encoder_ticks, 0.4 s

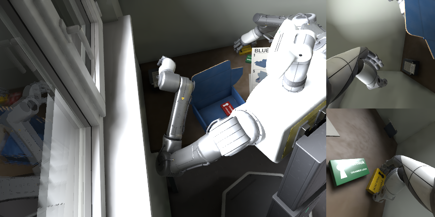R joints 44 47 -61 40 128 -41 -102, 686 -463 822, 24 -9 -97, 44 90 3, 77, tips 11 6 134, 25 98 135, 7 99 135, -11 94 131. L joints 24 28 -28 129 16 -74 -21, 634 150 1170, 65 20 -73, -45 88 -17, 40, tips 14 -23 134, 25 -79 135, 6 -79 136, -11 -79 131. Torso joints 914. Base. Camera -294 604 2373, 52 -23 -82, -59 -79 -15
2548,2578,1351,2503,3507,1578,889,77,11,6,134,25,98,135,7,99,135,-11,94,131,2325,2366,1733,3516,2233,1208,1805,40,14,-23,134,25,-79,135,6,-79,136,-11,-79,131,914,0,0,2048

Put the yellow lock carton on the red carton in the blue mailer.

2560,2660,1296,2649,3503,1629,980,62,11,20,134,24,88,135,6,94,135,-12,94,131,2324,2366,1733,3517,2232,1208,1805,40,14,-23,134,25,-79,135,7,-78,136,-11,-79,131,914,0,0,2048
